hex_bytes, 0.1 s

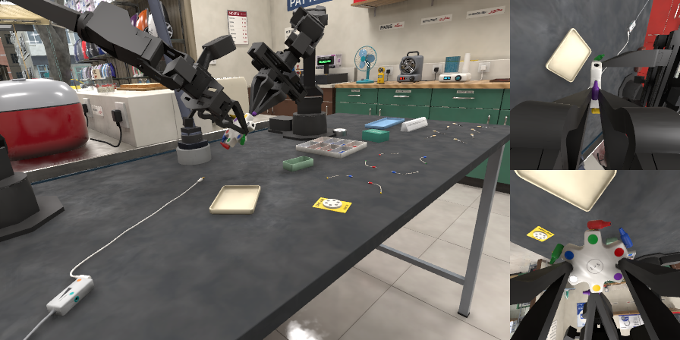R -42 106 591, 61 68 40, -50 -6 86, 55. L -7 78 610, -61 73 -30, -62 -68 -39, 7. Camera 255, -2 32 95, 100 6 0

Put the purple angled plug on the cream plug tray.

80B8068017FE80D7EF50B7FA7FC8047FE7F27FCFFF
